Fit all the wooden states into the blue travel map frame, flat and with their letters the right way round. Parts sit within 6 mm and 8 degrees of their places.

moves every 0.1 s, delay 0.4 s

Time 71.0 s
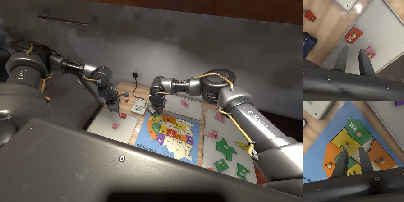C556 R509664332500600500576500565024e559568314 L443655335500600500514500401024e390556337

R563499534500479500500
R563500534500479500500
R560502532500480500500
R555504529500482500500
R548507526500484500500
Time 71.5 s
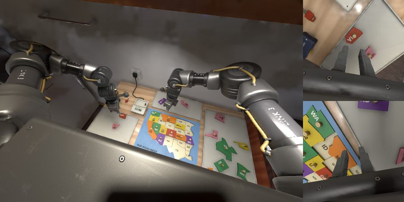C556 R534662346500600500554500584024e575562314 L443655335500600500514500401024e390556337

R539510522500486500500e500512498
R531513517501489499500e497518499
R522512512501492499500e496519498
R514510507e496516498
R507507504500498500500
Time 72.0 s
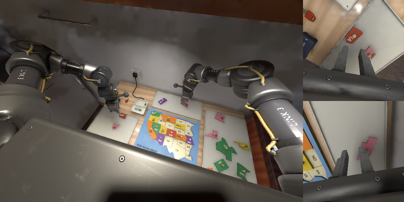C556 R560664360499600500527501596024e583560313 L443655335500600500514500401024e390556337

hold
hold
hold
R500505499
R499511499
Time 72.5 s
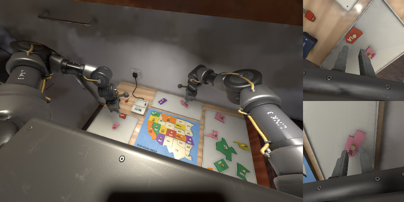C556 R569669364500600500518500598024e581568312 L443655335500600500514500401024e390556337

R499515498
R499514500
R500512500
R500509500500500500476
R500505500
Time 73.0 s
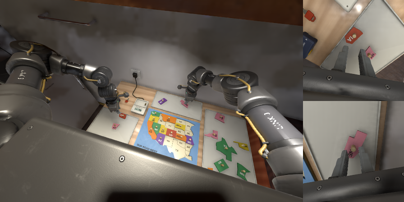C556 R568672364500600500518500598024e580570312 L443655335500600500514500401024e390556337

hold
hold
R500500500
hold
R500499500
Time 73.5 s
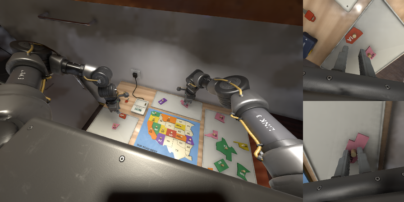C556 R568677364500600500518500598012e576574311 L443655335500600500514500401024e390556337

R500492500
R500483499
R499475496500499500500
R498472491500498500500
R494474482500496500500
R492480472500494500500
R487488460499491500500
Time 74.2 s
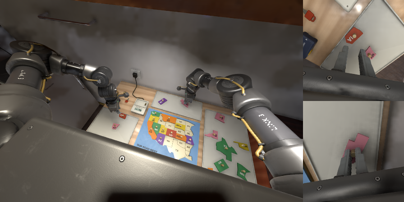C556 R568674364500600500518500598010e578572312 L443655335500600500514500401024e390556337

R484493450499489501500
R480497439499487501500
R479499433499486500500
R478502432499485500500
R478503435499485500500
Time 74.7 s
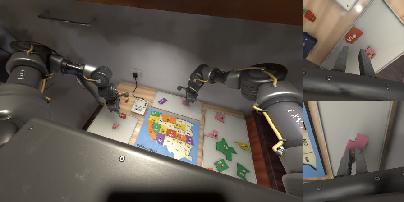C556 R565663355501600501510499599010e592560310 L443655335500600500514500401024e390556337

R481506442499487500500
R483509450499489500500
R487511460499491500500
R490512470500493500500
R494510480500496500500
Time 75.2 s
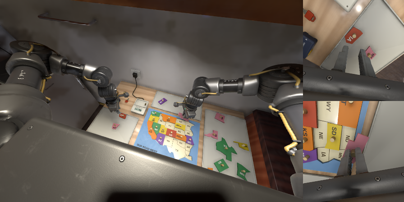C556 R556663325500600501487499599010e602558307 L443655335500600500514500401024e390556338

R496508488500498500500
R499504494
R500502498
hold
hold
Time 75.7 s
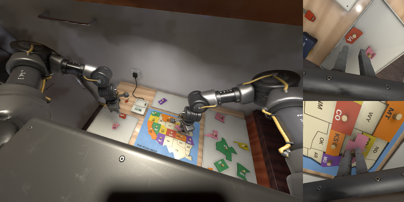C556 R550668307500600500474500596010e601564307 L443655335500600500514500401024e390556337

R500505500
R500509501
R500512500
R500511500
R500509500
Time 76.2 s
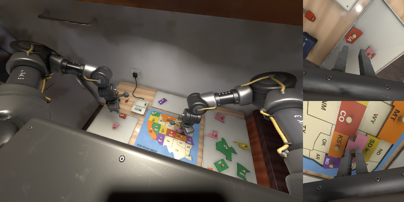C556 R549669306500600500473500596010e600565307 L443655335500600500514500401024e390556337

R500507500
R500506500
R500506499
R500504500
hold
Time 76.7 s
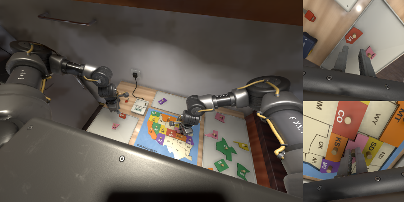C556 R549674306500600500473500596010e600569306 L443655335500600500514500401024e390556337

hold
R500500500
hold
hold
hold
R500500500500500500514
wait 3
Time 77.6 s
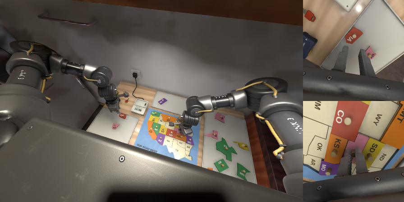C556 R549675306500600500473500596010e600571306 L443655335500600500514500401024e390556337

R500497500
R500491500
R501483500
R504476499500502500500
R510474499500504500500
R520478497500508500500
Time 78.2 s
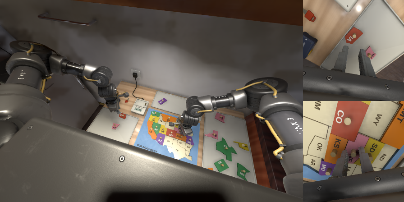C556 R549675306500600500473500596024e600571306 L443655335500600500514500401024e390556337

R531484497500512500500
R543490495500517500500
R553495495500521500500
R561498493500524500500
R566500493500526500500e554492457
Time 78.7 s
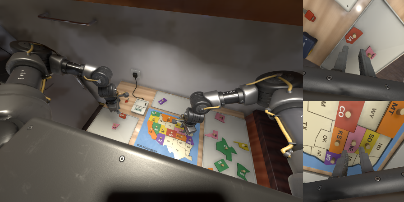C556 R553665306500600500478500597024e605563305 L443655335500600500514500401024e390556337

R566502493500526500500e549493455
R562504494500525500500e542495456
R554507494500522500500e533499461
R545510495500518500500
R536513496500514500500
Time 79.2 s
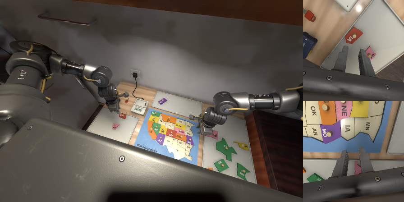C556 R578663303500600500512500599024e627559291 L443655335500600500514500401024e390556337

R527513498500510500500
R517510498500506500500
R509507499500504500500
hold
hold
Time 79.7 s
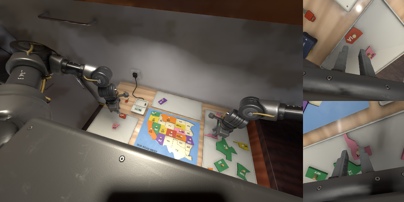C556 R601666301500600500543500590024e642558273 L443655335500600500514500401024e390556337

R500500500
hold
hold
R499504500
R499509500
